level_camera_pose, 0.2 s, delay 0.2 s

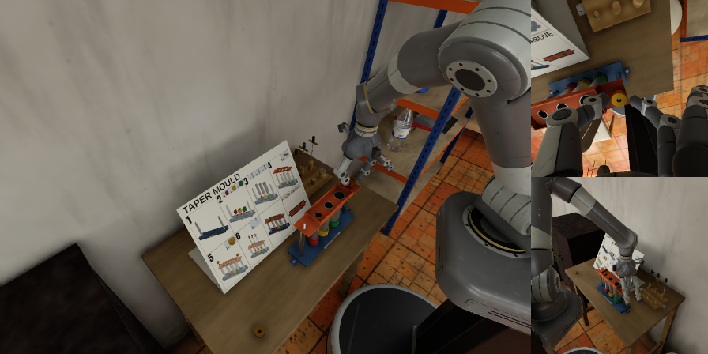R 278 630 650, 2 100 -3, 90 0 43, 34, tips 0 -30 176, 30 120 162, 0 27 178, -30 124 157. Base. Camera 822, -1 69 72, 100 1 0
R569658413502600497590500543034t500500500i500500500m500500500r500500500 B500500500

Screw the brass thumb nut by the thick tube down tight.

R569658413496600502523499597034i500502498r500501499
